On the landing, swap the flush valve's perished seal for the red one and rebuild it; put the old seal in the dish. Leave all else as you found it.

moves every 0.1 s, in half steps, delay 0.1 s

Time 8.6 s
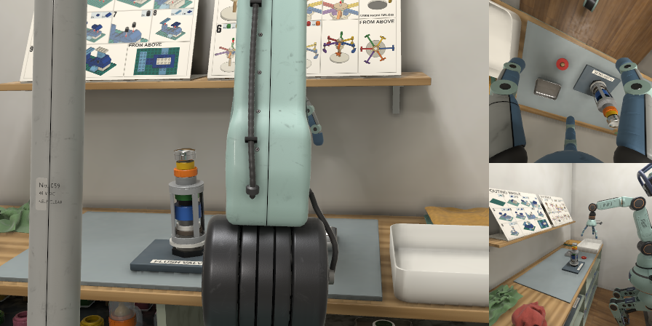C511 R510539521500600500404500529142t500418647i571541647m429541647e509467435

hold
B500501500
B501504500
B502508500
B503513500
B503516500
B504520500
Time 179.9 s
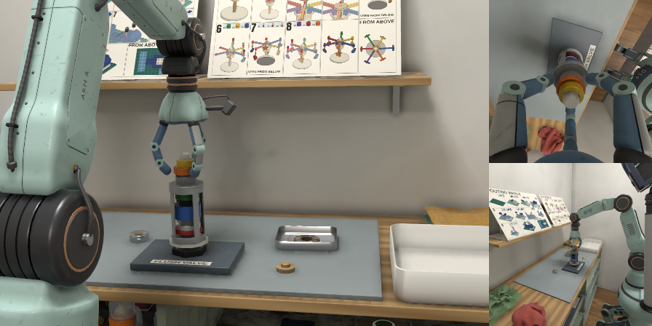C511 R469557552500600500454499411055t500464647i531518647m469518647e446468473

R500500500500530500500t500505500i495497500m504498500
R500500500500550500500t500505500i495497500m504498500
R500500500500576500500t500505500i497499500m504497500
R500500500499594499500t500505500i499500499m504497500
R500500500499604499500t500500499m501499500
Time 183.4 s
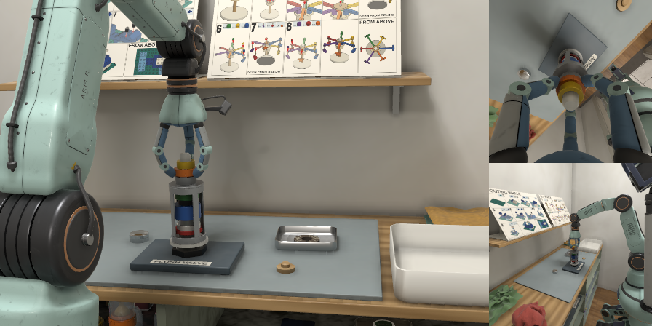C511 R469558552500600500490500401039t500473647i525513647m476514646e446468473

Rt500513495
R500500500500498500500t500507498i492495497m507495497
R500500500500494500500t500500499i500499500m501500500
R500500500500470500500t500498500i502501500m498501500
R500500500500432500500t500496500i504502500m497502500
R500500500500408500500t500493500i507504500m494504500
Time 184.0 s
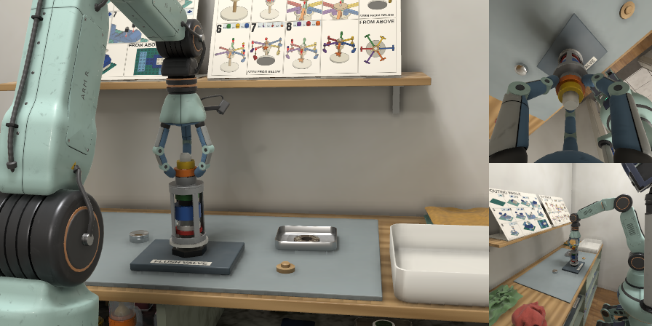C511 R469558552500600500507500400043t500471647i526514647m474514647e446468473

R500500500501400501500t500493500m494504500
R500500500501400501500t500496500i503502500m497502500
R501500499500400500500
R500500500500398500500
R500500500500398500500
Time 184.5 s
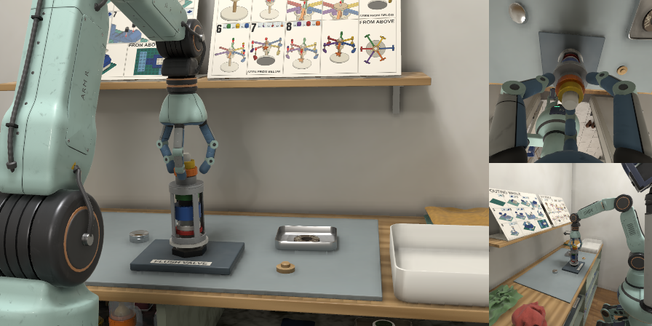C511 R469558552500600500590500456056t500464647i532517647m469518647e446468473

R500500500500398500500
R500500500500400500500
R500500500500398500500
R500500500500400500500
R500500500499400501500
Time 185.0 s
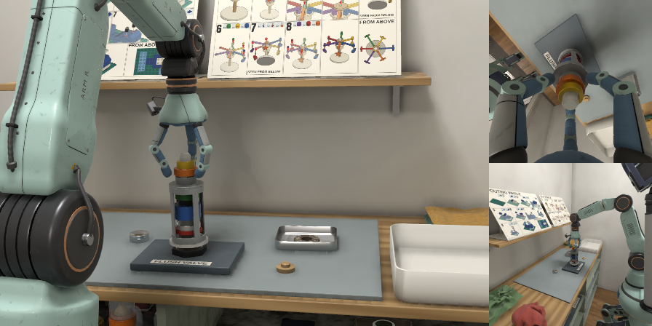C511 R469558552500600500591500541056t500464647i532517647m469518647e446468473

R500500500499398501500
R501500501501400501500
R500500500501398501500
R500500500500398500500
R500500500500396500500
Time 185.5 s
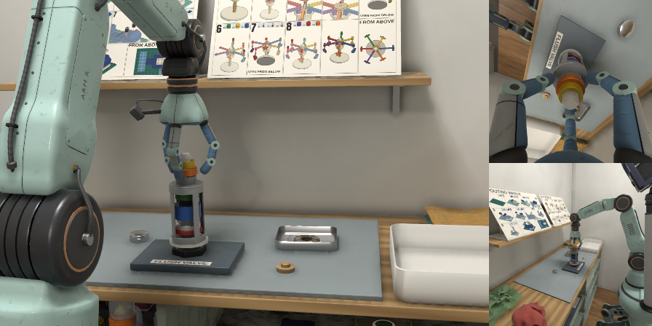C511 R469558552500600500508500600056t500464647i532517647m469518647e446468473

R500500500500398500500
R500500500500398500500
R500500500500398500500
R500500500500398500500
R500500500500422500500
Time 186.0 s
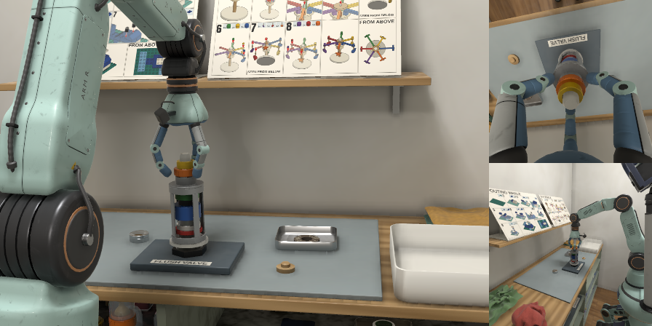C511 R469558552500600500429500570056t500464647i532517647m469518647e446468473

R500500500500464500500
hold
hold
R500500500500506500500t500505500i494498500m504498500
R500500500500514500500
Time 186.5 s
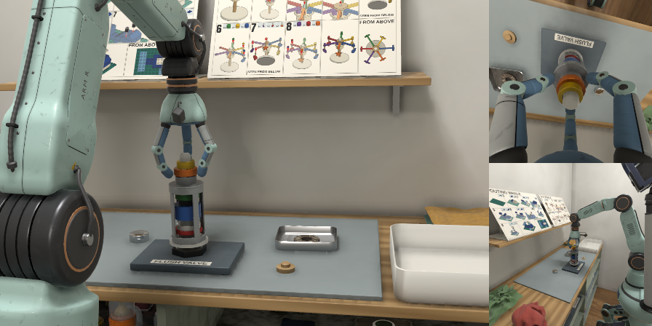C511 R469558552500600500414500550056t500464647i532517647m469518647e446468473

R500500500500532500500t500505500i494497500m504498500
R500500500500550500500t500505500i495497499m504497500
R500500500500576500500t500505500i494497499m504497500
R500500500500600500500t500505500i499500499m504497500
R500502500500608500500t500506498i490496497m508496497
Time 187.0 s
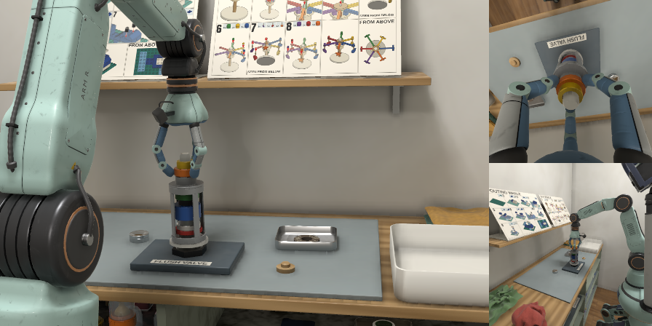C511 R469558551500600500448500585043t500471647i526514647m474515647e446468473

R499502501500610500500t500520492i474486487m524486488
R499500501500608500500t500531483i461479474m536479475
R501500501500608500500t500534480i458478468m540477470
R501500501500610500500i459479469
R501498501500606500500m538477471
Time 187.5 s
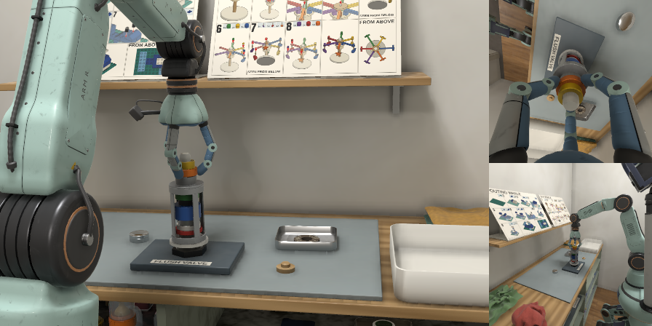C511 R469558551500600500547500588038t500474646i525511646m477514646e446468473

R501498501499594499500t500532482i458480470
R501498501499580499500i458481470
R501498501500562500500
R501498501500548500500
R503498500500542500500
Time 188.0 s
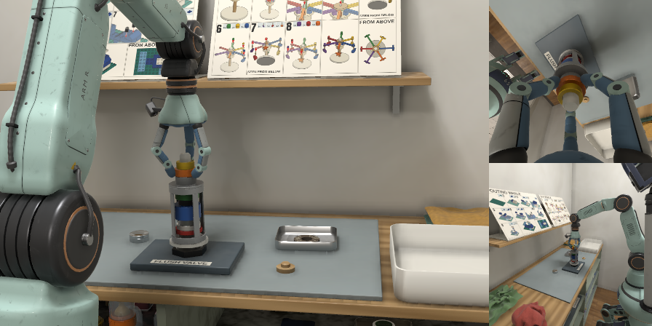C511 R468559552500600500595500531038t500474646i525511646m476514646e446468473

R503498500500542500500
R501498501500542500500
R501498501500542500500i457482470
R501498501500542500500
R501498501499542499500m536474472
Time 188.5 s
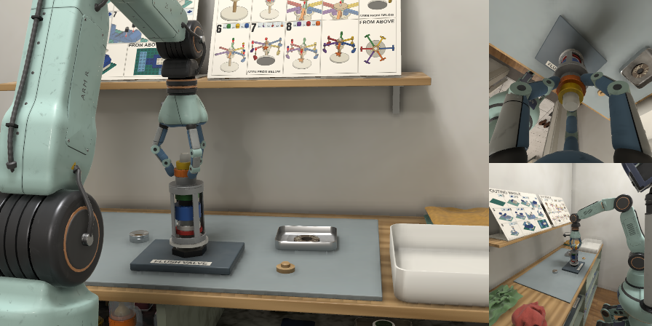C511 R469559551499600500600501493038t500474646i526511646m478516646e446468473

R501498501499544499500
R501498501500542500500i456484470m535473472
R503496503500532500500i454486470m533471472
R503496503500522500500i453489469m531468472
R503498503501518499500i452491469m529467472
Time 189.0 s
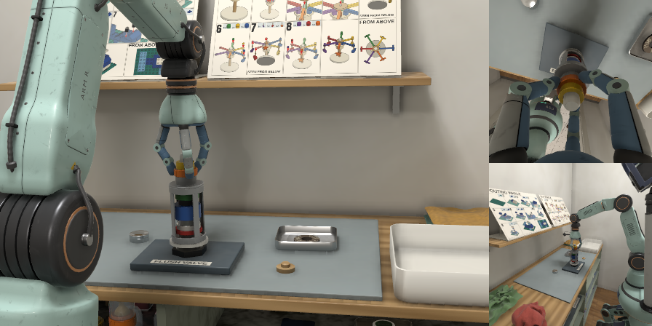C511 R468559551500600499592500461038t500474646i528506646m482520645e446468473

R501500501500496500500i451492469m528465472
Ri451493470m528463471
hold
Rt501531482i451493470m529463471
hold
Rt501522490i463490480m522472483
Rt500505498i491499498m506493498
R500498500t500499500i501501500m499501500
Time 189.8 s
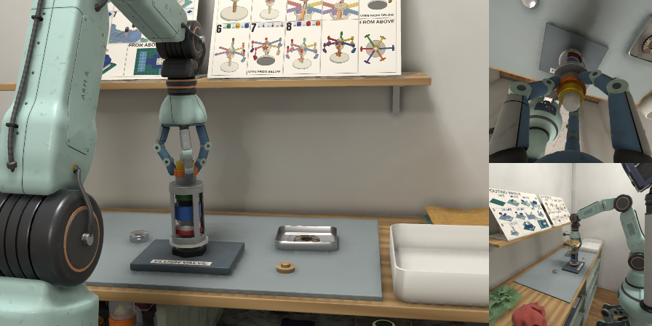C511 R468559552500600500593500463038t500474646i527507646m481519646e446468473

R500498500t500497500i503502500m497502500
Rt500494500i504505500m493502500
Rt500490500i505508500m490501500
R500494500t500492500i503509500m490498500
R500480500t500496500i500507500
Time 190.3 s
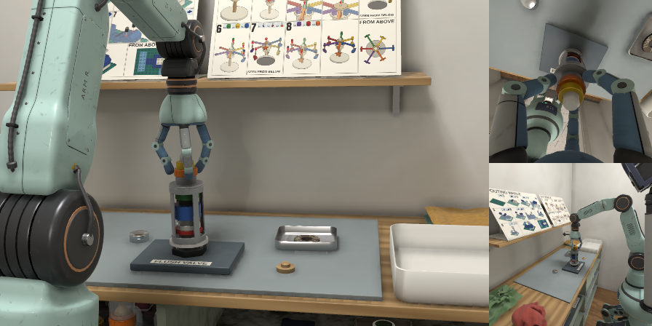C511 R468558552500600500592500461054t500465646i533512646m473522646e446468473

R500458500m497497500
R497430503t500500501
R487422515
R461452546500498500500
R441494571500496500500
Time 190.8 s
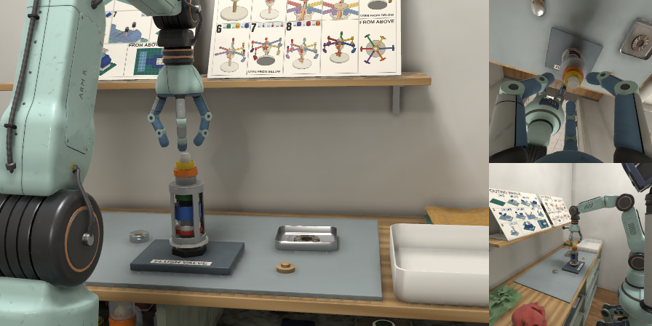C511 R466543554500600500592500461058t500463647i532518646m468519646e445467471

R434528578499496499500
R438550571500496500500
R448572558501496501500
R458586546501496501500
R465592541501496501500
